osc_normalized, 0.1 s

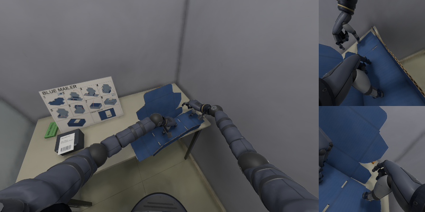R 695 -166 70, 27 33 -91, 71 57 41, 50, tips 15 3 125, 15 91 125, 6 44 74, -10 40 66, -22 39 60. L 556 -44 15, 6 3 -100, -60 80 -1, 65, tips 18 9 123, 16 -99 125, 6 -44 75, -10 -40 66, -21 -39 60. Base. Camera 128 4 704, 69 4 -73, 5 -100 0

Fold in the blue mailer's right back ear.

[0.042, 0.036, -0.035, -0.007, 0.008, 0.002, -0.04, 0.000, 0.000, 0.000, 0.000, 0.000, 0.000, 0.000, 0.000, 0.000, 0.000, 0.000, 0.000, 0.000, 0.000, 0.000, 0.000, 0.000, 0.000, 0.000, 0.000, 0.000, -0.28, 0.000, 0.000, 0.000, -0.006, 0.009, 0.002, 0.000, 0.000, 0.000, 0.000, 0.000, 0.000, 0.000, 0.000, 0.000, 0.000, 0.000, 0.000]
